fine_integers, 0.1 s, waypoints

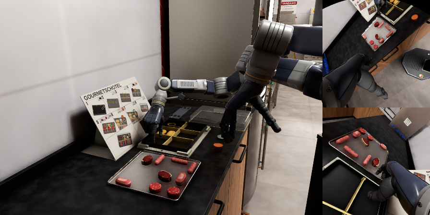R 532 -275 61, 0 1 -100, 46 89 0, 39, tips 15 9 125, 16 84 126, 6 43 74, -10 40 66, -21 39 59. L 304 185 272, -30 22 -93, -76 53 37, 96, tips 15 12 123, 21 -106 124, 4 -106 125, -13 -107 122, -28 -104 102. Base. Camera 567 792 549, -5 -95 -31, -100 6 -3
53234,-27469,6106,-7443,-30471,-82,3943,1517,926,12455,1563,8419,12561,613,4318,7371,-1031,3990,6589,-2124,3871,5911,30352,18517,27202,13521,-25967,-5092,9600,1505,1201,12308,2108,-10568,12423,400,-10621,12530,-1253,-10690,12154,-2813,-10438,10221,0,0,0

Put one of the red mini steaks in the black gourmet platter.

55868,-22879,6212,-7059,-30637,-105,3964,1516,914,12451,1566,8439,12561,615,4332,7350,-1038,3987,6570,-2107,3940,5917,30372,18535,27192,13533,-25952,-5012,9600,1505,1201,12308,2108,-10567,12423,400,-10621,12530,-1253,-10690,12154,-2813,-10438,10221,-25,19,0
